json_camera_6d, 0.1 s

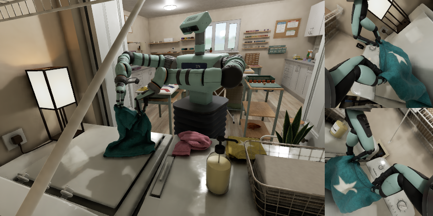R -200 -12 761, -4 99 11, 4 11 -99, 0, tips 13 29 104, 19 40 105, 4 39 105. L -99 24 739, -4 99 11, 95 1 30, 0, tips 13 -32 105, 18 -44 106, 2 -42 107. Base. Camera 470, -6 -93 -35
{"right": {"position": [-0.200, -0.012, 0.761], "rotation": [0.998, 0.040, 0.042, 0.038, 0.109, -0.993], "gripper": 0.000, "thumb": [0.013, 0.029, 0.104], "index": [0.019, 0.040, 0.105], "middle": [0.004, 0.039, 0.105]}, "left": {"position": [-0.099, 0.024, 0.739], "rotation": [-0.300, -0.119, 0.946, 0.953, 0.008, 0.303], "gripper": 0.000, "thumb": [0.013, -0.032, 0.105], "index": [0.018, -0.044, 0.106], "middle": [0.002, -0.042, 0.107]}, "base": [0.000, 0.000, 0.000]}

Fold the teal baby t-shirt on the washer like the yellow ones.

{"right": {"position": [-0.189, -0.006, 0.788], "rotation": [0.999, 0.034, 0.043, 0.039, 0.116, -0.992], "gripper": 0.000, "thumb": [0.016, 0.052, 0.094], "index": [0.015, 0.023, 0.097], "middle": [0.004, 0.030, 0.100]}, "left": {"position": [-0.087, 0.034, 0.763], "rotation": [-0.301, -0.120, 0.946, 0.953, 0.000, 0.303], "gripper": 0.000, "thumb": [0.016, -0.060, 0.092], "index": [0.016, -0.024, 0.097], "middle": [0.005, -0.030, 0.100]}, "base": [0.000, 0.000, 0.000]}
